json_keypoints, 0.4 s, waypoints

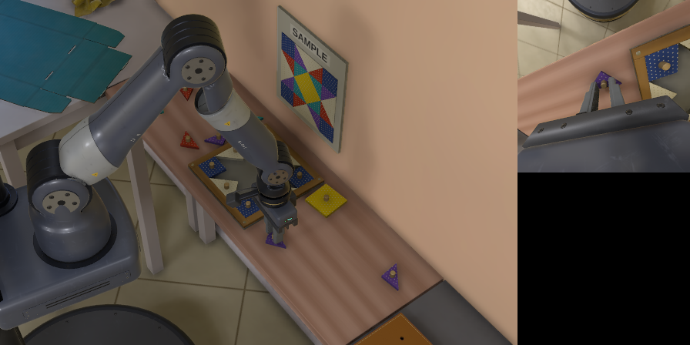R 452 -94 26, 1 -1 -100, -9 100 -1, 21. Base. Camera -40 -1082 1496, 28 59 -76, 90 -43 -1
{"arm": {"points": [450.9, -92.9, 145.9, 453.6, -113.8, 26.0, 450.2, -73.2, 25.8]}, "base": [0.0, 0.0, 0.000]}

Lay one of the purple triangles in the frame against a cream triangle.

{"arm": {"points": [450.6, -92.9, 142.4, 452.4, -103.6, 22.5, 450.7, -83.4, 22.4]}}
